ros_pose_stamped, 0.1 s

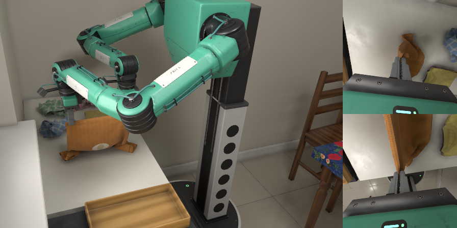R 363 24 974, 0 -1 -100, 1 -100 1, 3. L 579 23 972, -1 0 -100, 0 -100 0, 3. Base. Camera 681 1152 1633, -36 -79 -49, -92 38 7
right_pose: {position: {x: 0.3626, y: 0.0243, z: 0.9743}, orientation: {x: 1.000, y: 0.007, z: 0.001, w: 0.004}}
right_gripper: {position: 0.0034}
left_pose: {position: {x: 0.5791, y: 0.0225, z: 0.9725}, orientation: {x: -1.000, y: -0.002, z: 0.003, w: 0.002}}
left_gripper: {position: 0.0031}
base: {forward: 0.0000, left: 0.0000, turn_left: 0.000}

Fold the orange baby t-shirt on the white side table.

right_pose: {position: {x: 0.3621, y: 0.0446, z: 0.9551}, orientation: {x: 1.000, y: 0.007, z: 0.001, w: 0.003}}
right_gripper: {position: 0.0004}
left_pose: {position: {x: 0.5788, y: 0.0429, z: 0.9525}, orientation: {x: -1.000, y: -0.002, z: 0.003, w: 0.002}}
left_gripper: {position: 0.0001}
base: {forward: 0.0000, left: 0.0002, turn_left: 0.000}
